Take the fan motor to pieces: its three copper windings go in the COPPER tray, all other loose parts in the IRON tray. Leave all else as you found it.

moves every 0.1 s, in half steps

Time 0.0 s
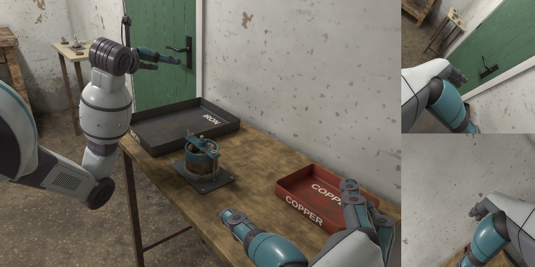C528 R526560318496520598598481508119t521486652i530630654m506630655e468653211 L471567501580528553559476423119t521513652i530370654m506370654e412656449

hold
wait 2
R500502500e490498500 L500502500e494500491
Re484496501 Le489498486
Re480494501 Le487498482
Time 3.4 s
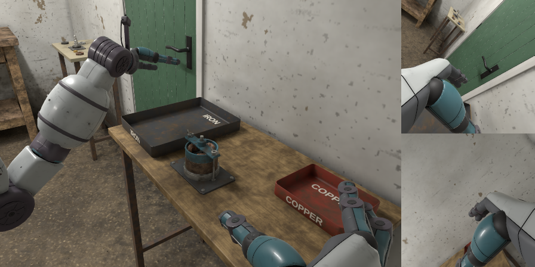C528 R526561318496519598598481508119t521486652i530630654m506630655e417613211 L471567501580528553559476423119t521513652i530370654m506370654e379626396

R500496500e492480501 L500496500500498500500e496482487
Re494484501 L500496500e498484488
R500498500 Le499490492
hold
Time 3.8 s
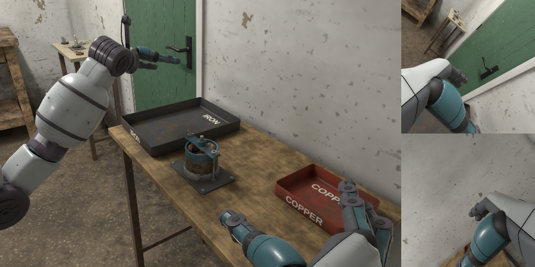C528 R526561318496519598598481508119t521486652i530630654m506630655e415609211 L471567501580528553560476423119t521513652i530370654m506370654e378622394

hold
hold
hold
hold
hold
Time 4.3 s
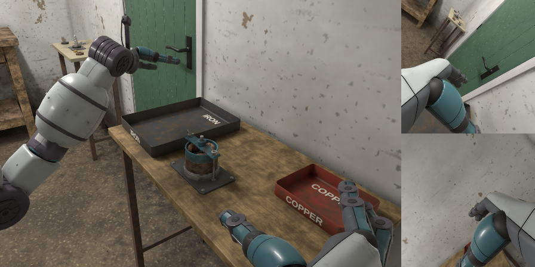C528 R526561318496519598598481508119t521486652i530630654m506630655e415609211 L471567501580528553560476423119t521513652i530370654m506370654e378622393

B500500504
B501500515
B503500531
B505500547
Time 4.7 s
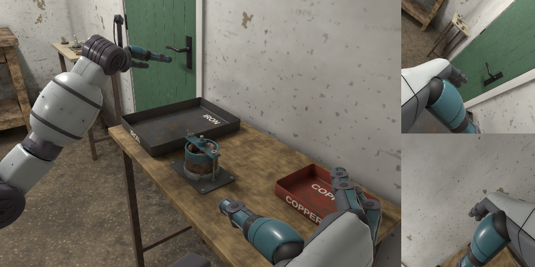C528 R526561327490519598597481513119t521486652i530630654m506630655e419609213 L461567506576528558564476427119t521514652i530370654m506370654e376622393

B506500559
B506501568
R500498500 B506501573
B506500575
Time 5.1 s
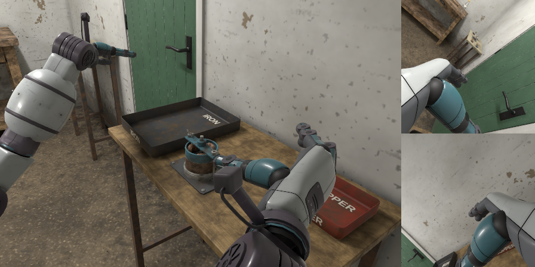C528 R524561357471519594593481532119t521486652i530630654m506630655e441609223 L425567520564528572577476441119t521514652i530370654m506370654e364622392

B506500573
B506500568
B506500558
B504500545
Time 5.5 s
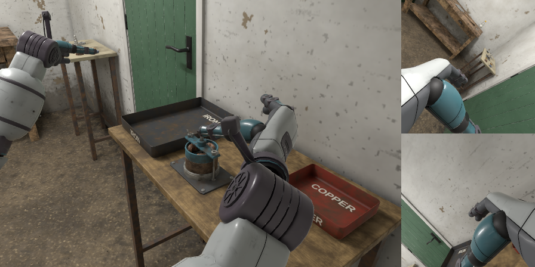C528 R517561383455519587585481549119t521486652i530630654m506630655e460609238 L389567525550528582587476456119t521514652i530370654m506370654e352622389

B503501530
B501501515
hold
hold
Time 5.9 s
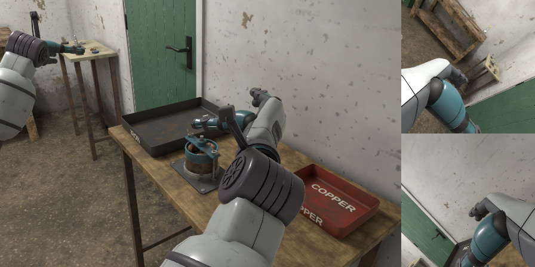C528 R515560389451520585583481552119t521486652i530630654m506630655e465609243 L381567526546528584588476459119t521514652i530370654m506370654e348622387

hold
hold
hold
hold
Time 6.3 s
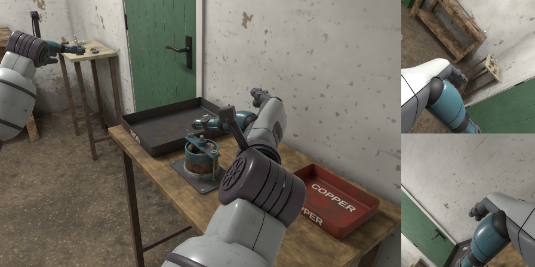C528 R515560389451519585583481552119t521486652i530630654m506630655e465609242 L381567526546528584588476459119t521514652i530370654m506370654e349622387

hold
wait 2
Li498500500m500515500
Li495500500m500548488
R500500500 Li493500499m502568459
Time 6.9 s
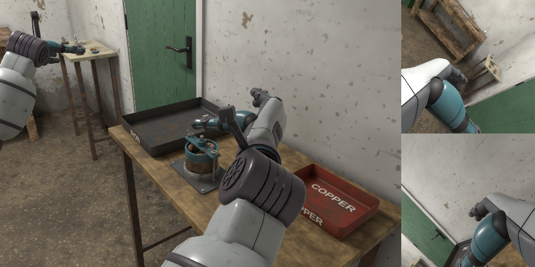C528 R515560389451519585583481552119t521486652i530630654m506630655e465609242 L381567526546528584588476460111t521514652i527371654m506393653e349622387

Li494500499m503553443
Lm503523456
Lm501505480
Lm500501494
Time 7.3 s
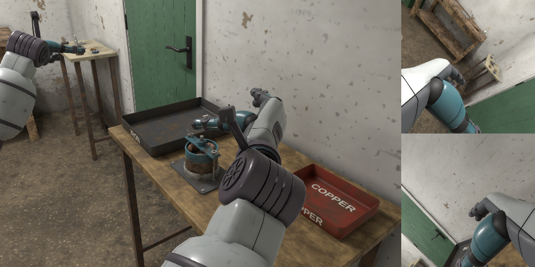C528 R515560389451519585583481552119t521486652i530630654m506630655e465609242 L381567526546528584588476460085t521514652i522371653m509445595e349622387

hold
hold
hold
Ri498500500m500484500
Ri495500500m500452488
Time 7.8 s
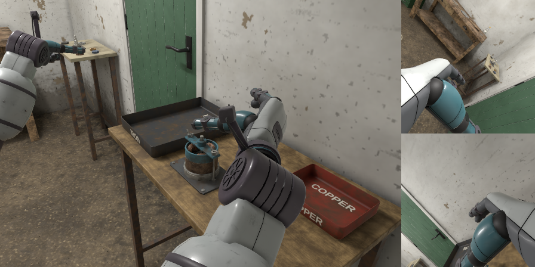C528 R515560389451519585583481552117t521486652i529630654m506618654e465609242 L381567526546528584588476459085t521514652i522371653m508446593e349622387

Ri493500499m502432459
Ri494500499m503448443
Rm503477456
Rm501495480
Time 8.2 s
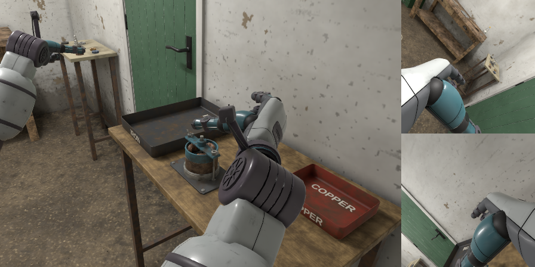C528 R515560389451519585583481552085t521486652i522629653m509555596e465609242 L381567526546528584588476460085t521514652i522371653m508446593e349622387

Rm500499494
hold
hold
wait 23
R512504498494496491500t500502501i500491502 L520504489501508506500t500498501i500509502e446492505
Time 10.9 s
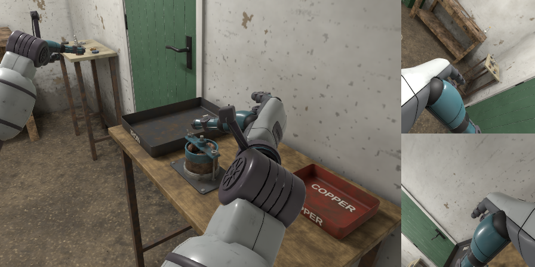C528 R515561389451520585583481552085t521486652i522629653m508555593e465609242 L382567525546528584588477459085t521514652i522371653m508446593e349622387

R523508494489494482500t500505501i500487502 L542508475500518514500t500495501i500513502e415488502
R529508493484492474500t500508501i500487501 L553510465501526520500t500492501i500514501e418486497
R525508494483490470500t500510501i500489500 L559510462502530524500t500490501i500511500e434488495
R526506496481488469500t500511501i500490500 L561512462502532524500t500489501i500510500e452492490
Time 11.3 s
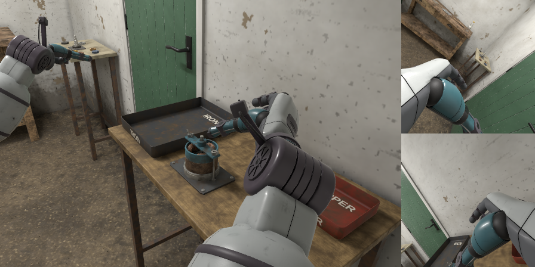C528 R520563387452538579575472560067t521495653i522611654m508555593e476603239 L393570518556536575582490444067t522505653i522389654m508446593e334620387

R526506496481488469500i500490500 L563512463502532524500i500510500e462492492
R526506496480490467500i500490500 L561510464502532524500i500510500
R526506496480490467500t500502498i500490500 L561510462502532524500t500498498i500510500
R524506496481490469500t500506499i500489500 L560510460502532524500t500494499i500510500e447480521
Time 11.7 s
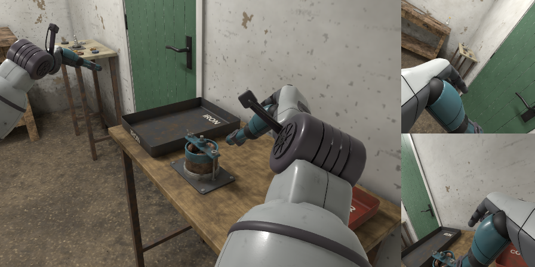C528 R526565386457559568562465570053t522503653i522598654m508555593e488594237 L406573509563545563569504427052t522497653i522402654m508446593e326618387

R524508496481488469500t500509499i501489500 L560510460502532524500t499491499i500511500e446476529
R524508496481488469500t500510500i501489500 L561510462502532524500t500490500i501511500e449474537
R524506496481490469500t500510500i501489500 L561510462500532524500t500490500i500504500e456472540
R522510496481490469500t500511500i501491500 L562510459500534524500t500489500i500504500e461472547
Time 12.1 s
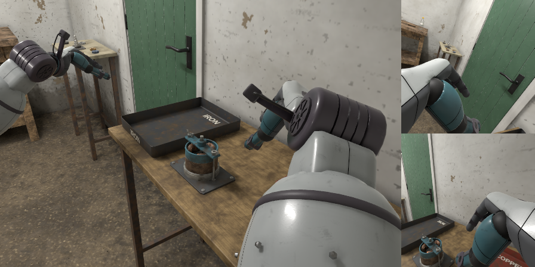C528 R531568385468576556549462579033t522516653i523584655m508554593e498586237 L419575501566556549550516415035t521484653i522412655m508446593e316613394

R522508496480490467500t500511500i500496500 L562508459502534524500t500489500i500502500e466472552
R522510498480488467500t500511500i500497500 L560512458502532524500t500489500e471472556
R522506498480488467500t500511500 L560508458502532524500t500501500e478470560
R522508496481490469500t500511500 L562508457500532524500t501490498i502513497m500500498e484468565
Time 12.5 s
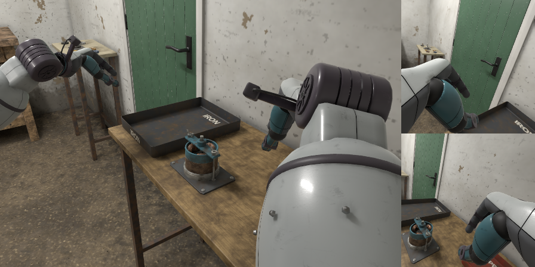C528 R536571384483589542533465587017t522530653i523580655m508554593e506579238 L431578491565567536526524407025t521476653i523415654m508446593e311608404

R522510496481490469500t500504499i501495499m500500499 L562508457500532524500t500499500i500501500m500499500
R522510496481490469500t501517495i503480494m500500497 L562508455500532524500t500496501m500500501
R520512497481488469500t500501500i500501500m500500501 L561510453500534526500t500496500i500500501m500500501
R522510496483488468500t499499501m500500501 L561510453502534524500t502480495i503518495m500500497e512468575
